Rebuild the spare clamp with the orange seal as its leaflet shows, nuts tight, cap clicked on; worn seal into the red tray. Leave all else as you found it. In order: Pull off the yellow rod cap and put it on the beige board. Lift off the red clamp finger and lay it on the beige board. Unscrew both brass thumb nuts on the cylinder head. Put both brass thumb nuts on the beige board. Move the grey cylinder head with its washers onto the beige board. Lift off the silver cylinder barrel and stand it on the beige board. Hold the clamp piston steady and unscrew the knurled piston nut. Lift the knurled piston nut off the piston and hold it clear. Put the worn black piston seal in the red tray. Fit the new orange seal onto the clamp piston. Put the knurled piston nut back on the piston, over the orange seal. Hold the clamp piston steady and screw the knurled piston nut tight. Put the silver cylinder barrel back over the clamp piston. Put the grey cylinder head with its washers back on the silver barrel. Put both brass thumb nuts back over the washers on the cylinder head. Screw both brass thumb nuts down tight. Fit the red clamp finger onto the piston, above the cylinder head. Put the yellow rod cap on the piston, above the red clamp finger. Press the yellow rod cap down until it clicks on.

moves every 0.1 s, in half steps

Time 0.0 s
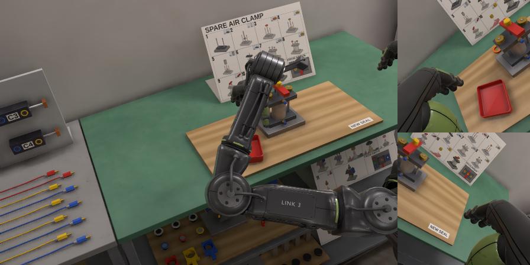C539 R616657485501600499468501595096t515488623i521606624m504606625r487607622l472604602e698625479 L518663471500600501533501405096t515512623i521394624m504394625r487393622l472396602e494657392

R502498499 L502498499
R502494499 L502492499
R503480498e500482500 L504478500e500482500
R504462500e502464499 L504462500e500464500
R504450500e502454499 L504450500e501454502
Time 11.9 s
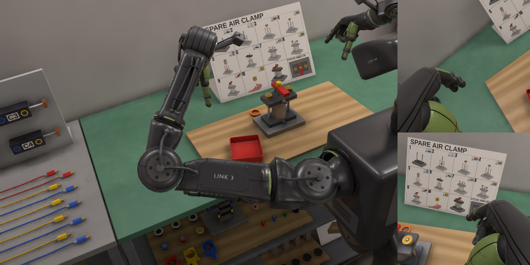C539 R587657533450586490480500598067t515490624i515602625m506544574r490540567l479539560e689635494 L483647478500600501534501406090t515507624i524404626m506400625r490460567l479461560e461640398

R477512497499508508500t500508502i500492502m500499500l500500499 L550516537500532500500t500486501i500512500m500512500
R475514498500508511500t500498499i500503499m500500501 L566524555500542500500t500488500i500511500m500512500
R471516497502510512500m500500501 L576528563500548500500t500487500i500512500m500512500
R467520497501514513500 L580530565500552500500t500488500i500512500m500512500
R458522496500516517500 L580528563503552499500t500489500i500512500m500512500e513500564
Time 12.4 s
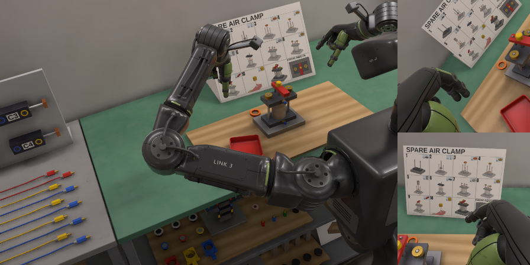C539 R578662533440580496491498600064t515493624i515601625m506543574r490540566l479539560e686635498 L502654494500600500492500400051t515487624i524422626m506419625r490460567l479461560e462640411

R457522495500516517500t500499500 L580528563503552499500t500490500i500511500m500512500e518500568
R457522495500516517500e466496521 L580528563500552500500t500491500i500506500m500511500
R457522495501516518500e463496522 L581530565500552500500t500492500i500504500m500505500
R457524495501516518500 L581528565503550499500t500497500m500503500
R457524495500516517500 L580528563503550499500t500499499i500503499m500502499
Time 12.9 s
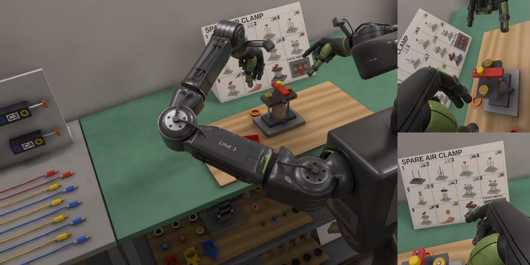C539 R565669533428569505506499600064t515492624i515601625m506543574r490540566l479539560e676635504 L524662513500600500446500416030t515476624i524432626m506431625r490460567l479461560e469641432

R459520494500516515500 L580528563500552500500t501489497i499506498m500507498r500500498l500499498
R469514496500512511500 L579528562500552500500t500499500i500499500m501500500r500500499l500499500
R476512497501508509500 L570526556503546499500l500500501
R478510495501508509500 L556520544503536499500m500497501
R483508495501508507500 L537512526502524501500e539504537
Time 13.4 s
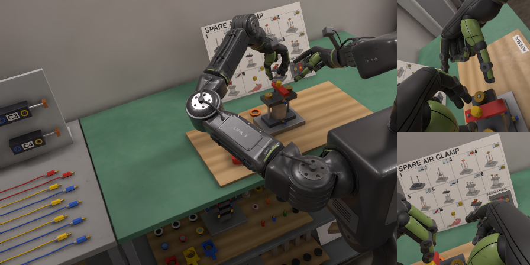C539 R557673532423562512516500599064t515492624i515601625m506543574r490540566l479539560e667638509 L542669528500600500416500445028t515474624i524432625m506432625r490460566l479461560e485647454

R489502496500504504500 L516504509
L503498499
hold
hold
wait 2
L499496497
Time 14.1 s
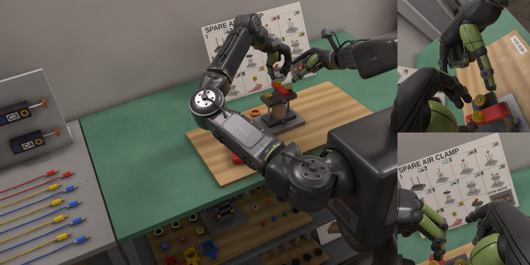C539 R556673532422561513517500599064t515492624i515601625m506543574r490540566l479539560e665639510 L543670529500600500415500447028t515475624i524432625m506432625r490460566l479461560e487646456

hold
hold
hold
R483514495 L500514496500498500500
R464528494e462506515 L502530494
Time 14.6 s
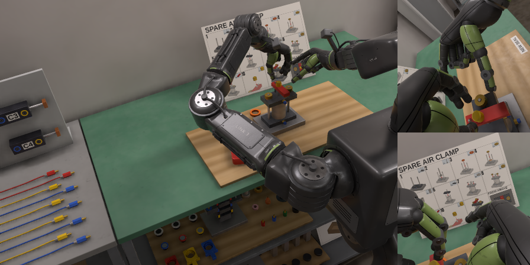C539 R555674532422561513517500599064t515492624i515601625m506543574r490540566l479539560e663639511 L543671528500600500416500446028t515475624i524432625m506432625r490460566l479461560e487647456

R463534496500498500500 L501536496500498500500
R476530497 L499532497
R491518496 L499518497
hold
hold
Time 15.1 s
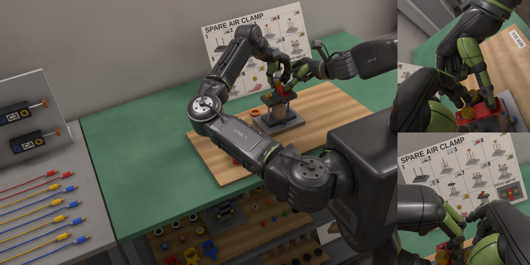C539 R549681532422561512516500599065t516492624i515601625m506543574r490540566l479539560e657642513 L543677528500600500416500445028t515475624i524432625m506432625r490460566l479461560e485651455

Lt500495500i500505500m500505500
hold
Lt500495500i500505500m500505500
Lt500496500i500505500m500505500
Lt500496500i500505500m500505500
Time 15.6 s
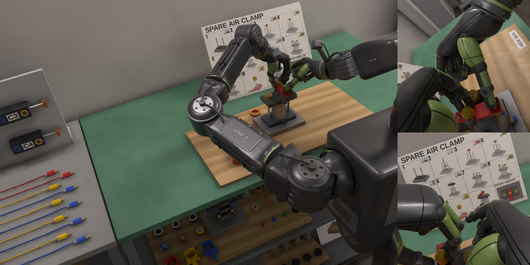C539 R549681531422561512516500599065t515492624i515601625m506543574r490540566l479539560e657642513 L543677528500600500416500445017t515469624i524438625m506438625r490460566l479461560e485651455

Lt500496500i500505500m500501500
Lt500496500i500505500m500499500
Lt500493498i499503499m500504498l500500499
Lt501487495i498506497m500509496r500500497l500500497
Lt502487495i498507497m500510496l501500497
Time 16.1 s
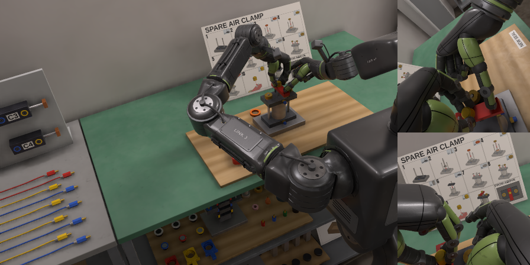C539 R549681531422561512516500599065t515492624i515601625m506543574r490540566l479539560e657642513 L543677528500600500416500445011t515466624i524441625m506440625r490460565l479461559e485651455

Lt502486495i499508497r500500497
Lr500500497l501499497
hold
Li498507498m499508497r500500497l500500498
Lr500500497l500500498
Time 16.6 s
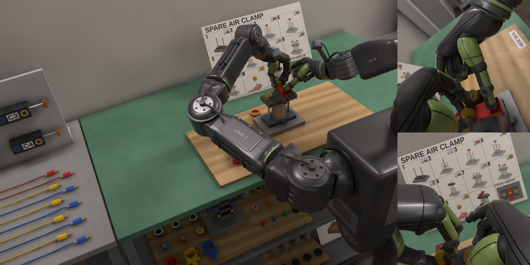C539 R549681531422561512516500599065t515492624i515601625m506543574r490540566l479539560e657642513 L543677528500600500416500445010t516466624i524442625m506440625r490460560l479460555e485651455

hold
Lr500499498l500499498
hold
hold
L501496496r499499499l500499499
hold
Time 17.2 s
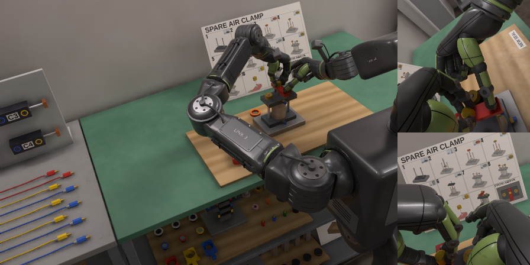C539 R549681531422561512516500599065t515492624i515601625m506543574r490540566l479539560e657642513 L543677528500600500416500445010t515466624i524442625m506441625r490459557l478459552e485651455

hold
L501492496t501486495r500498499
L501488496
L501486496
L501486498t501484495i498508497m500509497
L499492497
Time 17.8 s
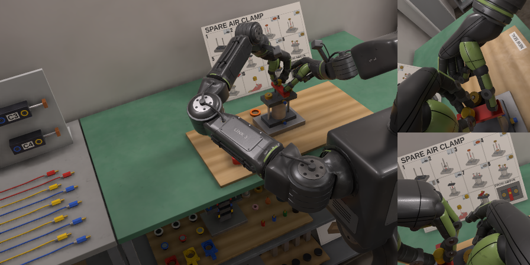C539 R549681531422561512516500599065t515492624i515601625m506543574r490540566l479539560e657642513 L543675528500600500416500446009t515465624i524442625m506441625r490457556l478458551e486650455

L499492497m500509496
L499490497t500486495i499507497m500508496
L501488498
L501482498
L501476498
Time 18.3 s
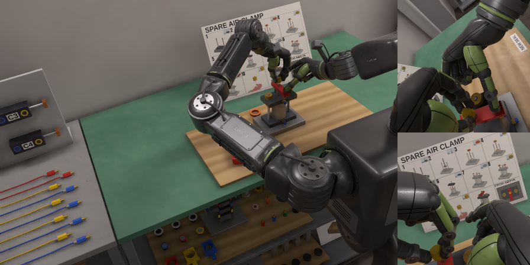C539 R549681531422561512516500599065t515492624i515601625m506543574r490540566l479539560e657642513 L543673528500600500416500445010t515466624i524442625m506441625r490457556l478458551e486648456

hold
L499492497
hold
hold
L480510492500496500500t501486496i499506498e486500488
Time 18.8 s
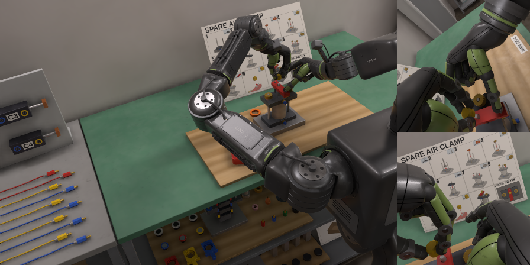C539 R549681531422561512516500599065t515492624i515601625m506543574r490540566l479539560e657642513 L543671528500600500416500446010t515466624i524442625m506441625r490457556l478458551e487647456

L456522486500492500500t501487496m500507497
L432532481503488499500t501488496i499505498
R499498493501500498500 L418540478502486501500
R502490479501496496500 L413544476502484501500
R505484467500490494500 L415546476502484501500i499505499
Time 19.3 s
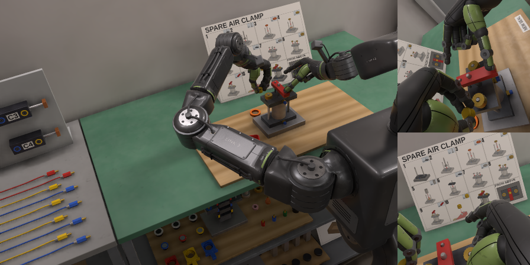C539 R549680530422562512515500599065t515492624i515601625m506543574r490540566l479539560e657641513 L525680524499600501423500436010t515466624i524442625m506441625r490457556l478458551e475653444

R499486476502474486500e515478491 L418546478502484501500e463522446
R487492490503458477500e513472488 L421552477501484503500
R478492500502450473500e504468489 L430564480501486503500
R477494499502450473500e490470492 L443576486500490500500
R479496498503454476500e485474494 L460584488500494500500
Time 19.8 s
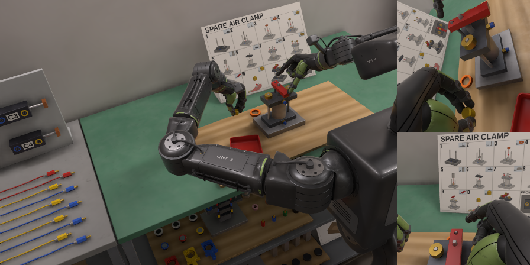C539 R546679526437576487478498598065t515492624i515601625m506543574r490540566l479539560e659634510 L505697519499600502432501427010t515466624i524442625m506441625r490457556l478458551e466661431

R486500498502462479500e484482498 L476588490
R491514496502478490500e486498503 L491572494t501486496i498506498
R497526497t500507500i500493500 L499552497
R501522496t500513500i500486500 L503536499m499508497
R501506498500500500500t500512500 L503522499t501489497i499505499m499506498
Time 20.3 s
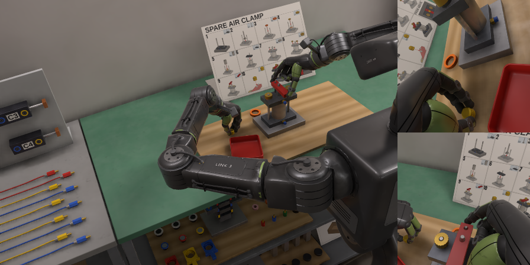C539 R544683525447582478461500592054t515499625i515593625m506543574r490540566l479539560e656633511 L501715518498600502433500426010t515466624i524442625m506441625r490457556l478458551e466669428

Rt500511500i500501500 L503510499t500496499i500502499m500502499
Rt500505501i500494501m500500499 Lt500501500i500499500m501499500
Rt500510501i500486501m500500497r500500497l500500498 L503500499t500503500i500497500m501497500
Rt500514501i501479501l501500497 Lt500505500i500495500m500495500
R503498499t500516500i501481500m500500497r500500497 Lt500509499i500490499m500491499r500500503l500501501
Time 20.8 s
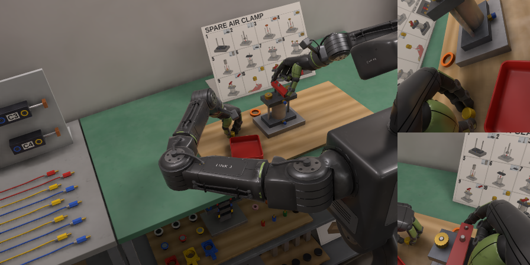C539 R543683525447582478461500592051t515501625i515591625m506543572r490540564l479539558e656633511 L501717518498600502433501426016t515469624i524439626m507437626r490457556l478458551e466669428

Rt500517500m500500497r500500497l501501497 Lt500506500i500493500m500494500r500501504l501502505
Rm500500497r500500497 Lt500503500m500497500r500502507l500501504
Rm500500497r500500497l500500498 Lr500501504l500501503
Rm500500497r500500497l500500498 Lr500499503l500500502
Lr500500502
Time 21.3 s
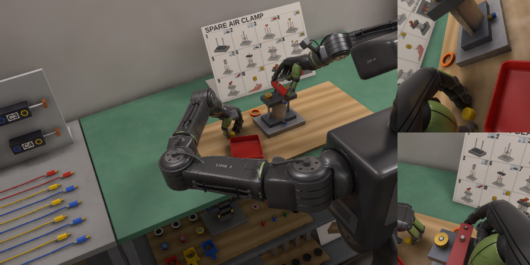C539 R544683525447582477461500592051t515501624i515591625m506544566r490540559l479540554e656633511 L501717518498600502433501426029t515475624i524432626m506431626r490458564l478460557e466669428

Rt501517500m500500497r500501497l500501498 Lr500500502l500500502
hold
L503498499r500501501l500500502
Rm500501498r500501499l500501499 Lr500501501l501500501
Lr500501501
Ll501501501
R503492499r499502499 L503482499
R503480497 L503458499
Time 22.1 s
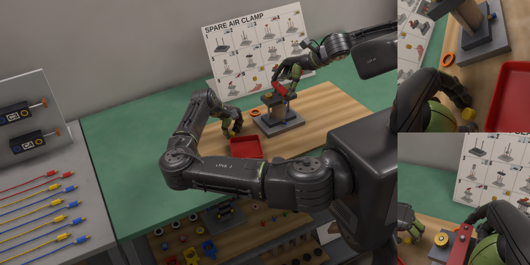C539 R544683525447582477460500592051t515501624i515591625m506545563r490542556l478542552e656633511 L501716518498600502433500426029t515475624i524432626m506431626r490460566l479461560e466669428

R501468496 L511432500
R501464496 L521410502
R511468504498502499500 L532404506493496491500e510460528
R527476518498508499500 L545414512480492475500e520464542
R546500531496512500500 L556428516472488463500
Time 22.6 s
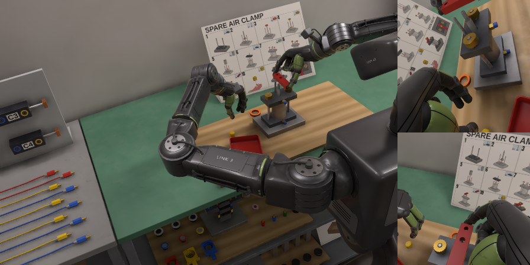C539 R546676527447582478463501593051t515501624i515591625m506545563r490543556l478542551e658630509 L508695519507600496435501424029t515475624i524432626m506431626r490460566l479461560e468660434

R563532543494518500500e543518494 L569436521469488459500
R571556548492520499500e545528495 L578444521467488459500
R572564546493520497500e545534496 L582444520467486459500
R563570541493520497500e535538499 L571452516474488464500
R555578535494520498500e525540502 L556464512480490470500
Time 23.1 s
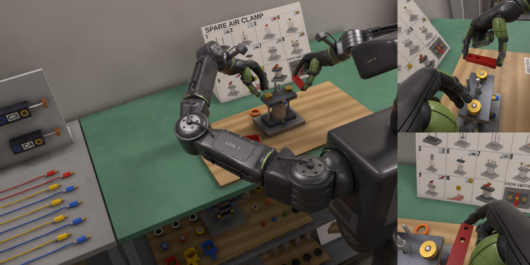C539 R563690539445581482480508598051t515501624i515591625m506545563r490543556l478542551e670638508 L529679524545585471445501417028t515475624i524432626m506431626r490460566l479461560e477658448

R543588528496514499500e517546505 L533478505486494481500
R527596519498506499500e505544509 L513490501
R515590510
R506572502 L499498497
R503548499
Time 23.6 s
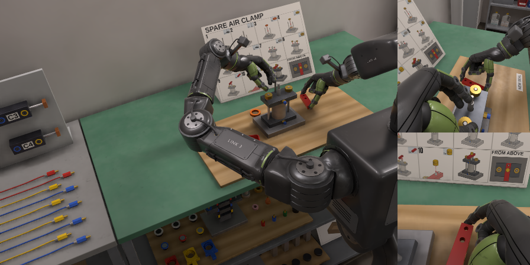C539 R570714545444581484486510598051t515501624i515591625m506545563r490543556l478542551e672650509 L534676525552579467447500415028t515475624i524432626m506431626r490460566l479461560e479658450

R501532498
R501518498t500509501i500491501
R499506497t500501500i500499500
R499502497t500498500i500502500
Rt500496500i500505500
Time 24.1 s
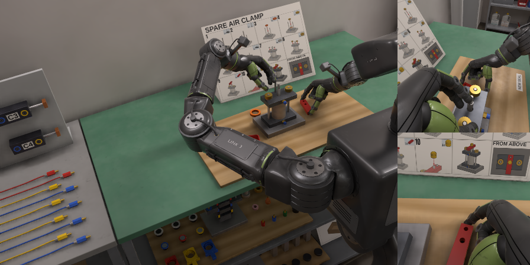C539 R570719545444581484486509599054t515499624i515591625m506545563r490543556l478542551e672653510 L534676525552579468447500415028t515475624i524432626m506431626r490460566l479461560e479658450

Rt500491499i500512499m500499503r500499502l500500502
Rt500492499i500514498m500500506r501497503l501498503
Rt500496500i500512497m500500506r500498506l500499503
Rm500500506r500499504l501498505
Rm500499505
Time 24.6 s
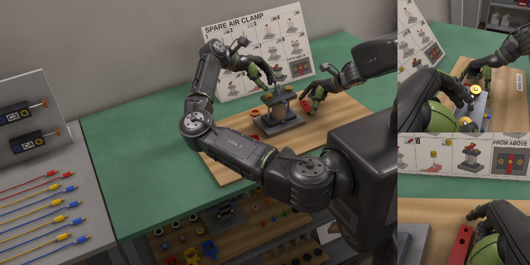C539 R570719545444581484486510599069t515490624i516605624m506544570r490540561l478540555e672653510 L534676525552579467447500415028t515475624i524432626m506431626r490460566l479461560e479658450

R500500496i499500500m500499504r500500502l501499504 L500498496
Ri499497501r500500502l500500502
Ri499495501r500500502
Ri499493502r500500502
Ri499491502r500500502
Ri499490503m500501501
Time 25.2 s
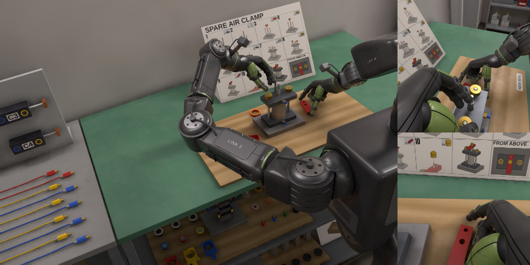C539 R570719545444581485486509599067t515491624i515603624m506543574r490540565l478539559e672653510 L534676525552579467447500415028t515475624i524432626m506431626r490460566l479461560e479658450

Ri500489503 Lt500504501i499495501m499504497
Ri500489503 Lt500515502i497482502m499517486
Ri500489502 Lt500528501i495471500m499524469
Ri499490502 Lt500531498i493470497m500518459
Lt500523497i494481496m501507466
